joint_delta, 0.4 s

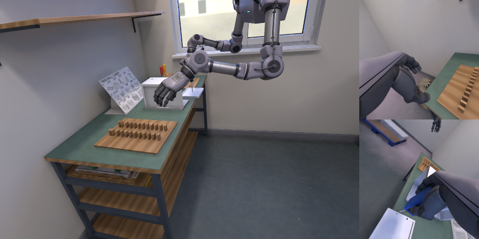R joints -3 23 115 55 -89 -54, 399 -269 1018, 2 -1 -100, 35 94 -1, 35, tips 15 20 124, 22 69 125, 5 69 125, -13 67 122, -32 64 110. L joints 0 24 105 -3 -55 60, 541 432 1095, 42 -13 -90, -71 -66 -24, 65, tips 15 -6 124, 24 -87 125, 5 -87 125, -14 -86 122, -36 -87 109. Torso joints 656. Base. Camera 426 1240 1417, 7 -88 -47, -99 -2 -11

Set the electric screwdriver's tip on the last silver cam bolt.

R504506496505502499485t503539485i498478493m500485494r499495499l500500500 L500500500500500500499t500500500i500500500m500500500r500500500l499500499
